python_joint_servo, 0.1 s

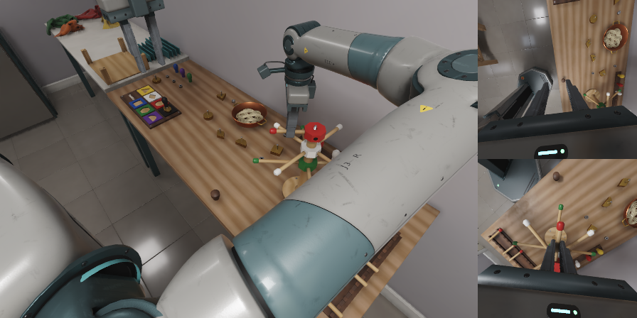R joints 106 28 -108 90 -75 80 122, 654 -140 307, -1 1 -100, 89 45 0, 11. L joints 128 42 -103 108 120 -93 136, 521 213 497, 0 0 -100, 95 -31 0, 44. Torso joints 763. Base. Camera 113 -325 803, 56 38 -74, 52 -85 -5
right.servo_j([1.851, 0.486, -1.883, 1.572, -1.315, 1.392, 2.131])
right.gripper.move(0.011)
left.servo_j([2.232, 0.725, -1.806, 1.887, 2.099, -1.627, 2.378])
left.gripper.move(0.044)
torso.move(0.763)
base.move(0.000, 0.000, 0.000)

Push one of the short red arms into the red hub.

right.servo_j([1.854, 0.487, -1.887, 1.575, -1.324, 1.393, 2.140])
right.gripper.move(0.000)
left.servo_j([2.232, 0.722, -1.806, 1.885, 2.099, -1.627, 2.379])
